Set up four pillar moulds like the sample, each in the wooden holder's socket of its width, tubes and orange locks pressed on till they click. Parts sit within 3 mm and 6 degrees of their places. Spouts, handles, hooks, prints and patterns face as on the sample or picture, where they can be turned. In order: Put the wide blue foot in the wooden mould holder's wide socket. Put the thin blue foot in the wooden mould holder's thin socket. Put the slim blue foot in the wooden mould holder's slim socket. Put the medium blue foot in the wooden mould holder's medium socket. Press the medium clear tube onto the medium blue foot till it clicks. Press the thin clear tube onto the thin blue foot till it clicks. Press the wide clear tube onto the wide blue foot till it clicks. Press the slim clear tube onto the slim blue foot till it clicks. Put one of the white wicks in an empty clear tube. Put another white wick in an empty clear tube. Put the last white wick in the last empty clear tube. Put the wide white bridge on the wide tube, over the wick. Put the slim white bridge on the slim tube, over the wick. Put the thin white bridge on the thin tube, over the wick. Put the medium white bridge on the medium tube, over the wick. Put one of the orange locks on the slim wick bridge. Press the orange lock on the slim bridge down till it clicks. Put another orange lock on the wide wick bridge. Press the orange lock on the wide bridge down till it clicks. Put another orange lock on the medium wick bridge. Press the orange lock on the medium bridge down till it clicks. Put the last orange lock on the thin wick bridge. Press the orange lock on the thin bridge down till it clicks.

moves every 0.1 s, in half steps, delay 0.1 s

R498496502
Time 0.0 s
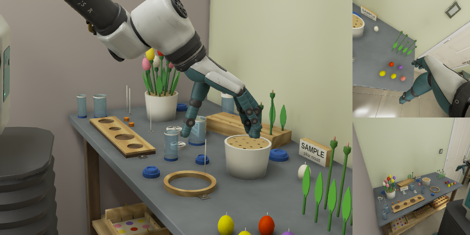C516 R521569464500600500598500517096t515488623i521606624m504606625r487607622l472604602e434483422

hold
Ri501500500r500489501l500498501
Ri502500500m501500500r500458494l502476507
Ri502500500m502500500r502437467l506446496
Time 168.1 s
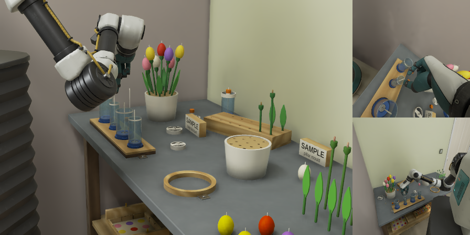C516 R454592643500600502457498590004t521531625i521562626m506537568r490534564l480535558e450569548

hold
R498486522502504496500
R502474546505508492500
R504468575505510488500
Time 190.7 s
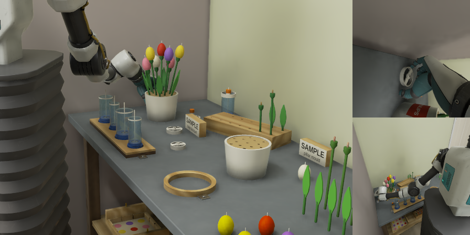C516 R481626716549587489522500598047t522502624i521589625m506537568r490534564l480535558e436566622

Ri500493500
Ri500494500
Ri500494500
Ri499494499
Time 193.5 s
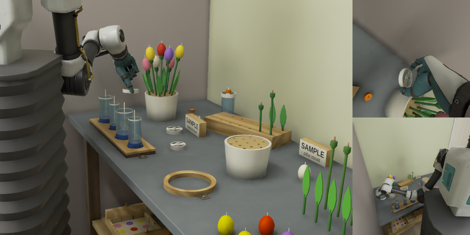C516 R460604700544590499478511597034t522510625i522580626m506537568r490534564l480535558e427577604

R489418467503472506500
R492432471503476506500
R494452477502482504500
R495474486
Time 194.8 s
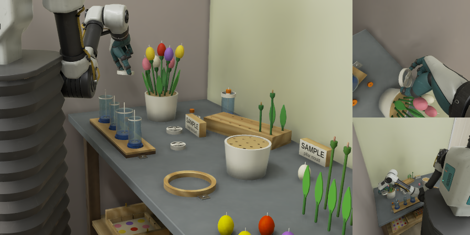C516 R457588692539592510458508590034t522510625i522580626m506537568r490534564l480535558e431578600

B451501499
B443501499
B440502499
B439502500
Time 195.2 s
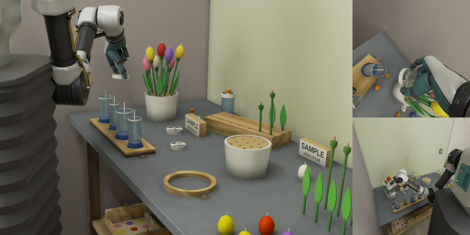C516 R455587669539592510458508590034t522510625i522580626m506537568r490534564l480535558e429579579

B443501500
B448501499
B457501499
B468501500
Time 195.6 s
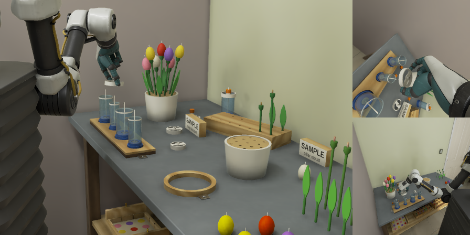C516 R452587644539591510458508590034t522510625i522580626m506537568r490534564l480535558e426578554

B481501500
hold
hold
hold
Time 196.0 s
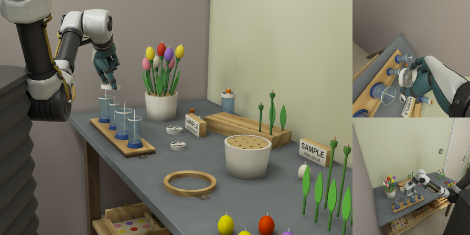C516 R452587634539591510458508591034t522510625i522580626m506537568r490534564l480535558e425578545

hold
hold
hold
hold
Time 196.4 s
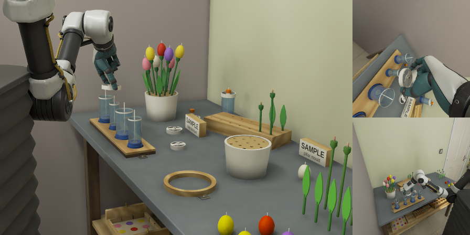C516 R452587636539592510458508590034t522510625i522580626m506537568r490534564l480535558e425578545

hold
hold
R504500494502498500500
R513502483506496498500
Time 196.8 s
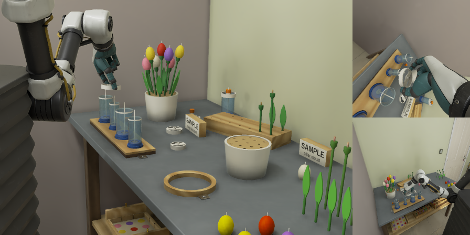C516 R452587635539592510458508590034t522510625i522580626m506537568r490534564l480535558e425578545

R525504470510492497500
R536508457512488495500
R538514449513484493500
R534518447511484493500
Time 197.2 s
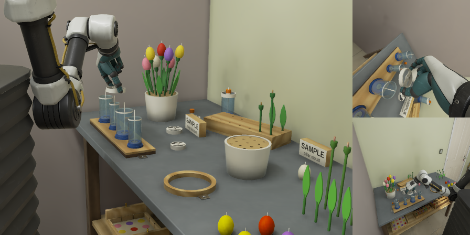C516 R456588631540590516454504589034t522510625i522580626m506537568r490534564l480535558e434581535

R523522460508488495500
R512520479504492496500
R503512492
hold
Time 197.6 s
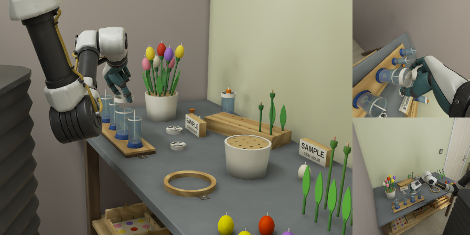C516 R463593622542587527445500584034t522510625i522580626m506537568r490534564l480535558e446581519

hold
hold
R498498500
hold
hold
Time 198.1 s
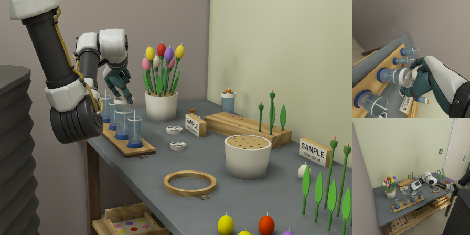C516 R463594622542587527445500584034t522510625i522580626m506537568r490534564l480535558e447581518

hold
hold
R496498502
hold
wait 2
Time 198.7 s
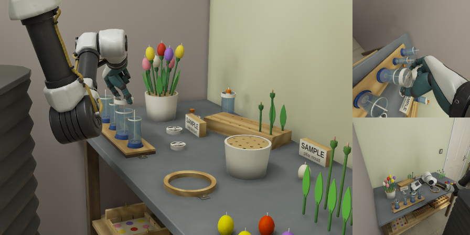C516 R463594622542587527445500584034t522510625i522580626m506537568r490534564l480535558e446581518

R498504506502504500500
R497510510504508502500
R496514506
R496516502
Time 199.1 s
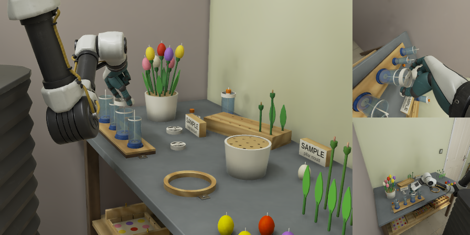C516 R463595623542587527447499585034t522510625i522580626m506537568r490534564l480535558e445582519

R498518500
R500516500
R498510500
hold
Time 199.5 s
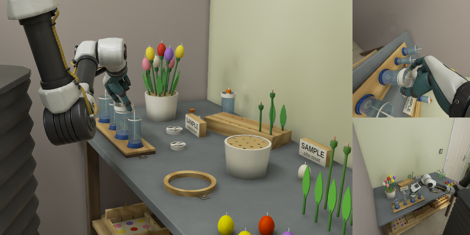C516 R462600623542587527448498585034t522510625i522580626m506537568r490534564l480535558e443582518

hold
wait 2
R500498498
R500500498
R498502498
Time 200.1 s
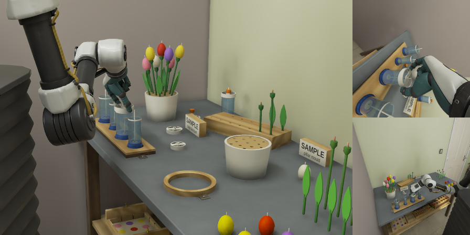C516 R463600623542587527448498585034t522510625i522580626m506537568r490534564l480535558e443582517

R498504500
R498504500
R498504500
R498504500
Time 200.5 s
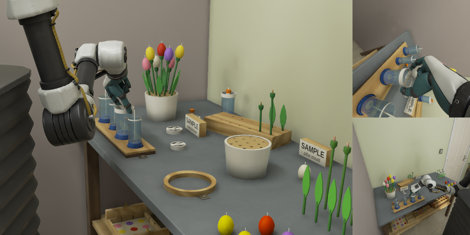C516 R463601623542587527448498585034t522510625i522580626m506537568r490534564l480535558e443582517

R498504500
hold
hold
hold
Rt505490499i500507500
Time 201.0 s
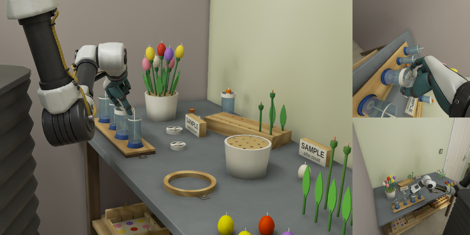C516 R463602623542587527448498585034t522510625i522580626m506537568r490534564l480535558e443582516

Rt505488499
Rt505489499i499507500
Rt500496500i499506500
Rt497503500
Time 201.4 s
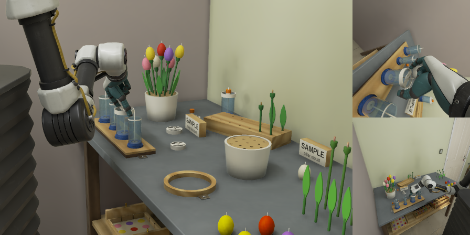C516 R463602623542587527448498585049t527499624i522587626m506537568r490534564l480535558e443582516

Rt496505501i500502500
hold
hold
Rt499501500
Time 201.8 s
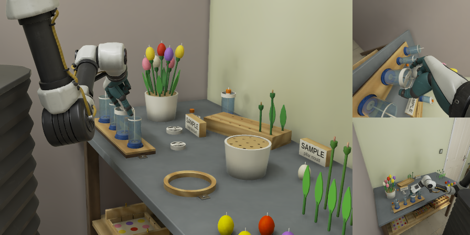C516 R463602623542587527448498585046t523503625i521590626m506537568r490534564l480535558e443582516

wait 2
R498490500
R498480500
R498466500
R498456500
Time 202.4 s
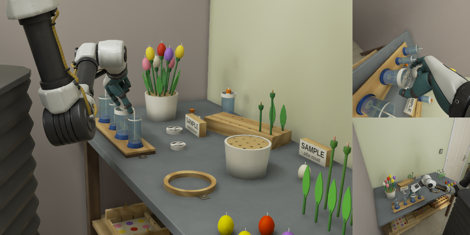C516 R463601623542587527448498585045t522503625i521590626m506537568r490534564l480535558e443582517

R498454502
R498462502
R498476500
hold
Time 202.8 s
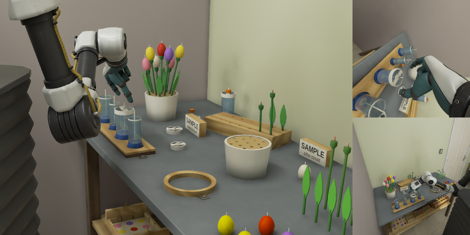C516 R463592623542587527448498585045t522503625i521590626m506537568r490534564l480535558e445581519

hold
hold
R512492497498496504500t493505500i502498500m499514540r500506502l499504501
R529488492493490507500m501546557
R547488486489484513500t494505500i502497500
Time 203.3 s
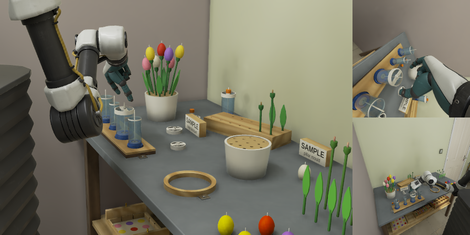C516 R463591623541587527447498585044t521504625i522589626m506536577r491536564l479536558e449580519

R556490482487480517500t498504500i501497500
R562502479484478519500i500497500
R566516479484478519500i500496500m500502500
R568536479482478519500t500502500i500500499m500498500
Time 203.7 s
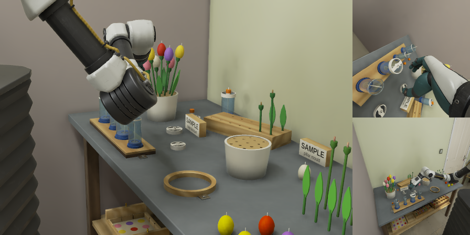C516 R475590619527593523436500577059t515510625i524586626m507583625r490540566l479539559e479563514

R570548480480476518500t500500499i500500499m499500500
R570558482480476518500t500499500i500499500
R568566481481478516500t500499500m500501500
R562566483483478515500
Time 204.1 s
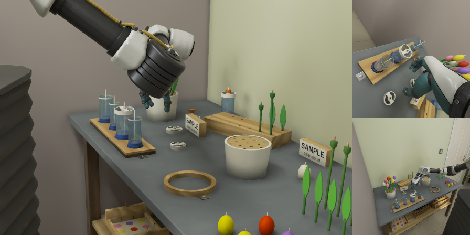C516 R490601614512598513424500565057t515511624i524584625m506583625r490540566l479539559e490551516

R553562484483480513500
R541556487485484509500
R525548490490488505500
R511532493
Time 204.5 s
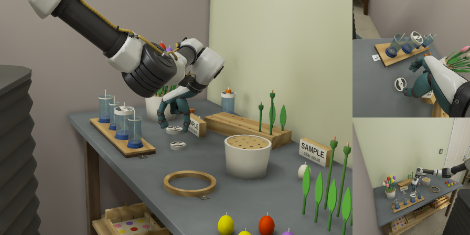C516 R501615611501600502416499554058t515510624i523583626m506583625r490540566l479539559e485555531

R502514496
hold
hold
hold
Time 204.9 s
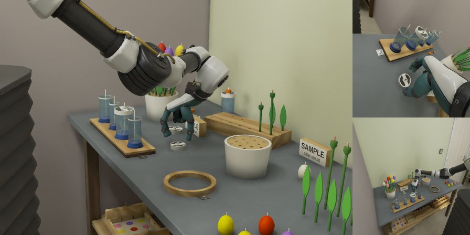C516 R503620610500600500414500551057t515510624i523583626m506583625r490540566l479539559e482556536

hold
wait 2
R498496496
hold
hold
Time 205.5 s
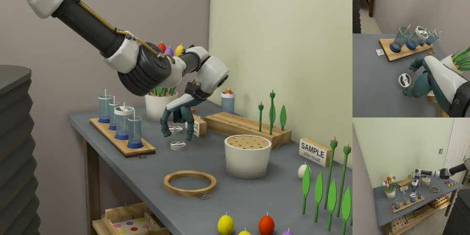C516 R503620610500600500414500552057t515510624i523583626m506583625r490540566l479539559e482556535

hold
R496512498
R498528496
R496532496
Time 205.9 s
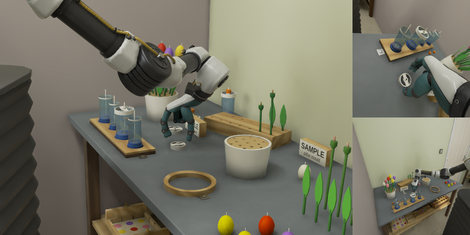C516 R503621610500600500414500552057t515510624i523583626m506583625r490540566l479539559e482556535

R498522498
hold
hold
R496496498
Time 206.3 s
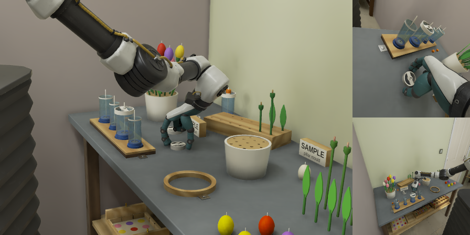C516 R503626609500600500414500552057t515510624i523583626m506583625r490540566l479539559e480557538

hold
Rt500506500i500494500m500494500
Rt500512500i500488500m500488500
Rt500512500i500488500m500488500
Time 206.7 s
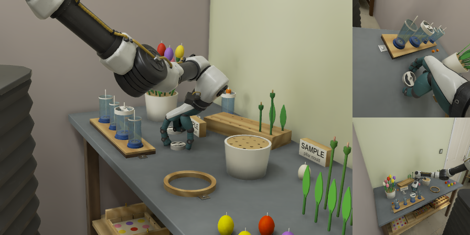C516 R503626609500600500414500552055t515511624i524582626m506582625r490540566l479539559e480557538

Rt500510500i500495500m500495500
Rt500500499
Rt501505499i500498499m500497499r500500499
Rt501509498i499495499m500494498r500500497l501500498
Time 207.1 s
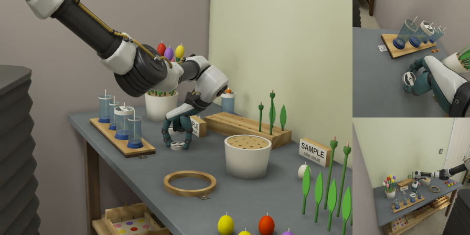C516 R503626609500600500414500552040t515518625i524573626m506574626r490540566l479539559e480557538

Rt501512498i499494499
Rr500500497l501501497
Rt500512498i500494499m500493498r500500497
Rl500500498
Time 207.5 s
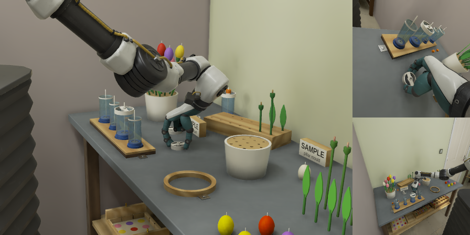C516 R503626609500600500414500552039t515519624i523572625m506573625r491540563l479539557e480557538

Rr499500497l500500498
hold
Rt501512498r500500497l500501498
R498492500
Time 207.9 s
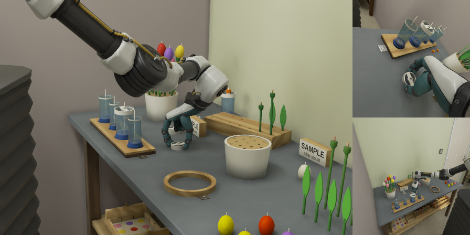C516 R503626609500600500414500552039t515519624i524571625m507573625r490540559l479540554e480557538

R496476502500502500500r500501498l500501498
R494458503500506500500
R483450507500514500500
R475454512500524500500r500501499l500501499
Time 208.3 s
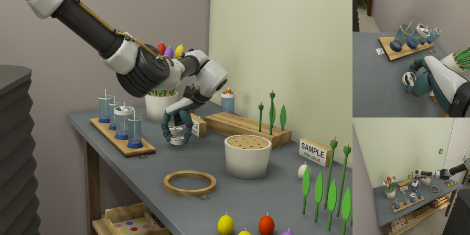C516 R502621610500600500416500554039t515519624i524572625m507573625r490541557l478541552e482557535

R467456515500530500500
R464456517500534500500
R463456515500536500500r499501499
R465458511500536500500
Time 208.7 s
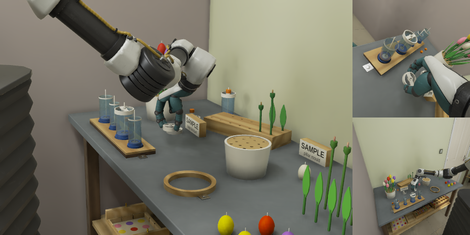C516 R496612614500600500430500572039t515519624i524572625m507573625r490542556l478542551e484557526

R463458507500538500500
R466460503500538500500
R466460501500536500500
R466462497500536502500
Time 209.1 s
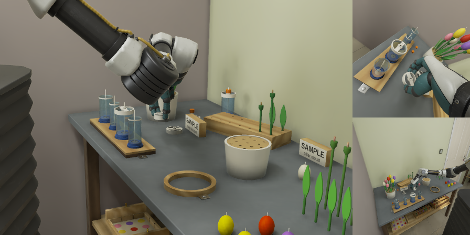C516 R489604615501600500452501588039t515519624i524572625m507573625r489542556l478542551e486556518

R468462493500536502500
R471462492500536500500
R471462488500536500500
R469466483500538500500
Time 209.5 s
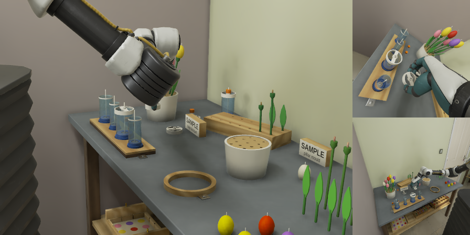C516 R483596614500600500477500597039t515519624i524572625m507573625r489542556l478542551e487555512

R471468482498538500500
R472470478498536500500
R474478474500536500500
R474488472500536500500
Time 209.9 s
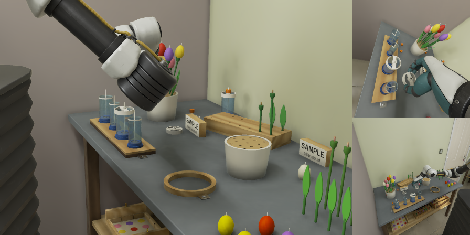C516 R477590609500600500504500600039t515519624i524572625m507573625r489542556l478542551e486556507

R476502470500534500500
R478512470500532500500
R482520476498524500500
R487522485498516500500
